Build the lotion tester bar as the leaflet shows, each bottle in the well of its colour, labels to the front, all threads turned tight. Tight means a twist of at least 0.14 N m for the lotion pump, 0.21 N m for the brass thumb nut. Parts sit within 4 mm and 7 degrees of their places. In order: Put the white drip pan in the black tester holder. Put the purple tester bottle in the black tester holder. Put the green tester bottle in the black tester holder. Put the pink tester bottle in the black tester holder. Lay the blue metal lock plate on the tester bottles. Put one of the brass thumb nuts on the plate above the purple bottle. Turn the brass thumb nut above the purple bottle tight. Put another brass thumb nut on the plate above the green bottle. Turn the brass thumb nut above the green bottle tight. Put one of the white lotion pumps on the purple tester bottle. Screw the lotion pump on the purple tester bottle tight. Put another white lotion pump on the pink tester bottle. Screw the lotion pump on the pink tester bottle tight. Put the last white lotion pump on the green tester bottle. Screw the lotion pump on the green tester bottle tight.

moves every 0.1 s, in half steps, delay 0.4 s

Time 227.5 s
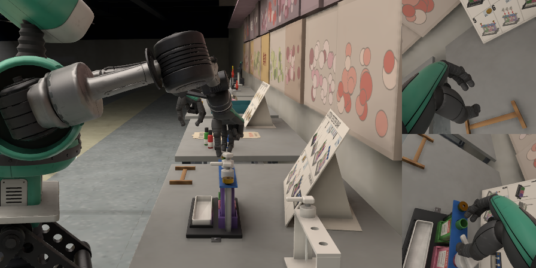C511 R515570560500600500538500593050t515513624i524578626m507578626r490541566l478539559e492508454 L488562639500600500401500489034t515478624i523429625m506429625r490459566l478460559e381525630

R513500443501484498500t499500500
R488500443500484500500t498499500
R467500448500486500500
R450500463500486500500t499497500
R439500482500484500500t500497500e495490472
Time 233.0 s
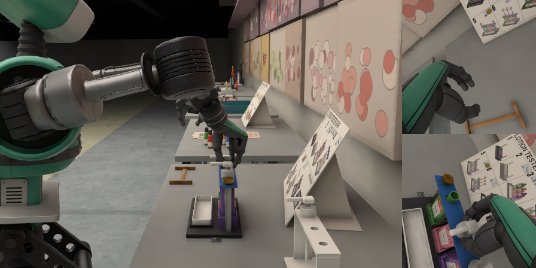C511 R516577545500600501572499569025t511526624i525566625m506565625r490542557l478542551e492510444 L488562639500600500401500489034t515478624i523429625m506429625r490459566l478460559e381526630

Rt500499500i500501500m500501500
Rt500499500i500502500m500502500
Rt501498500m500502500
Rt501497500i500503500m500503500
Rt502495500i500504500m500506500r500499504l500498502
Rt503496500i499504500l501497503
Rt503499501r500497504l501498505
Rr500499505l500499504
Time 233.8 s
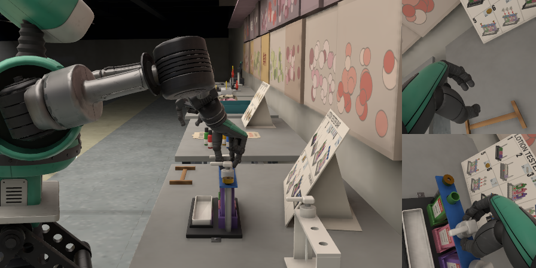C511 R516577545500600501572500569029t511524624i525569625m506567625r490542556l478542551e492510445 L488562639500600500401500489034t515478624i523429625m506429625r490459566l478460559e381526630

Rl500500503
Rr500501503
Rt501500500r500500502l501500502
Rr500500502
Rl500500502
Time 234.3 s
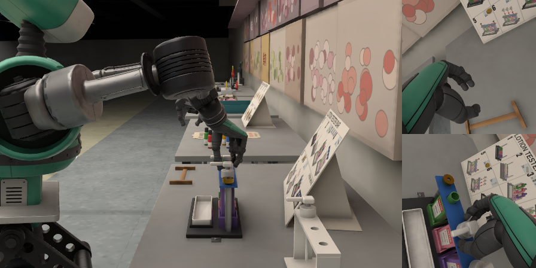C511 R516577545500600500573500569038t514520624i524573625m506573625r490540562l479539556e492510445 L488562639500600500401500489034t515478624i523429625m506429625r490459566l478460559e381526630

R500496500t500498500i500502500m500502500
R500476500t500495500i500505500m500505500
R501452498
R502438492
R509438480500498500500
R525452450500494500500
R541466418500492500500
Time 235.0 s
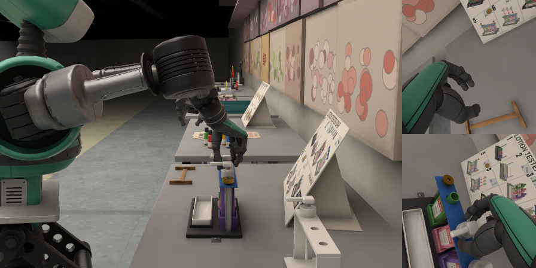C511 R516575545500600500573500569042t515518625i524575626m506575625r490540566l478539560e492510444 L488562639500600500401500489034t515478624i523429625m506429625r490459566l478460559e381526630

R553480392499490502500e477512405
R559486382499488502500e471516404
R560490380499488502500e466520408
R560492380500488500500
R559498382500488500500
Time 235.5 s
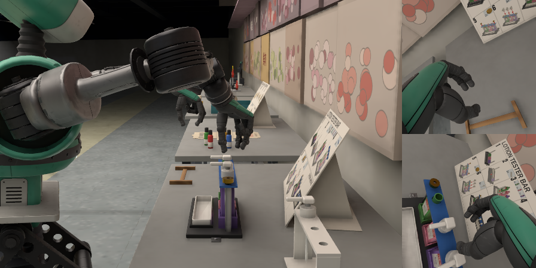C511 R521562536501600501570499571048t515516625i524578626m506578625r490540566l478539560e489507434 L488562640500600500401500489034t515478624i523429625m506429625r490459566l478460559e381526630

R560502380500486500500
R560506380499486502500
R560508380498486499500e469520460
R558518383498488499500e476516469
R554526390500490500500e481516476
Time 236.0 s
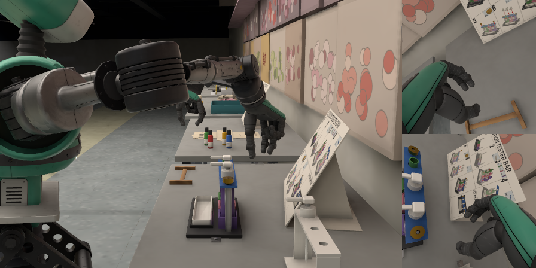C511 R535560506500600501563499578048t515516625i524578626m506578625r490540566l478539560e481513411 L488562639500600500401500489034t515478624i523429625m506429625r490459566l478460559e381526630

R540538415500492500500
R526540446498494499500
R514526476498496499500
hold
R500500500
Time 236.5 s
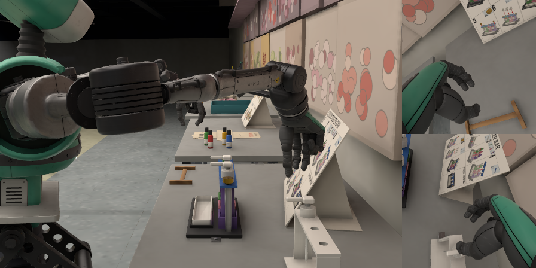C511 R550564476500600501554499584048t515516625i524578626m506578625r490540566l478539560e474519401 L488562639500600500401500489034t515478624i523429625m506429625r490459566l478460559e381526630

hold
hold
hold
R499518502500504500500
R499538502500508500500
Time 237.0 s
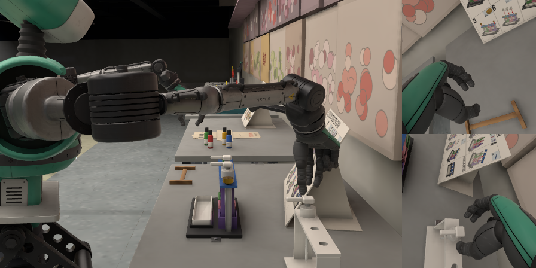C511 R553569468500600501551500586048t515516625i524578626m506578625r490540566l478539560e474522400 L488562639500600500401500489034t515478624i523429625m506429625r490459566l478460559e381526630

R498552499
R498550499498504499500t500505500i500497500m500497500
R500542500t500511500i500491500m500491500
R499528502500500500500t500513500i500488500m500488500
R500514500t500504499i500498499m500498499
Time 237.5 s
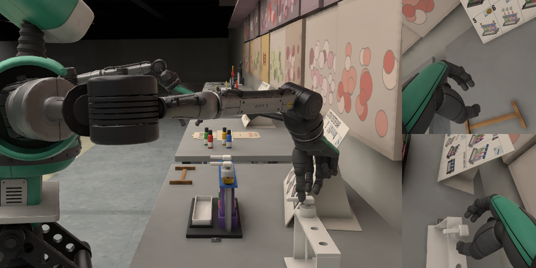C511 R553574468500600500554500584048t515516625i524578626m506578625r490540566l478539560e473523400 L488562639500600500401500489034t515478624i523429625m506429625r490459566l478460559e381526630

Rt501513497i499494499m500494498r500500498l501500498
Rt502523492i498490497m500490496r500500497
Rt503530489i498484496m500485495r500500497l501501497
Rm500485494r500500497
R500486500t502525491i499486496m499486495r500500497l501500497
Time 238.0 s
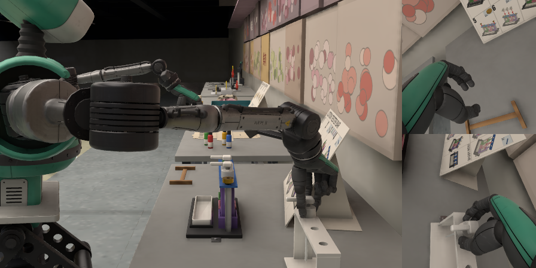C511 R553582468500600500555500584030t515525624i524570625m506570625r490540566l478539560e474525400 L488562639500600500401500489034t515478624i523429625m506429625r490459566l478460559e381526630

R500460500t501518494i499490497m499489496r500500497l500500498
R500422500t501517495i499491498m499490497r500500497l500500498
R500390500t502516495r500500497l500500498e499470502
R500380504i499492498m500491497l500501498e502464505
R495394513t501515496r500501498l500501498e503466511
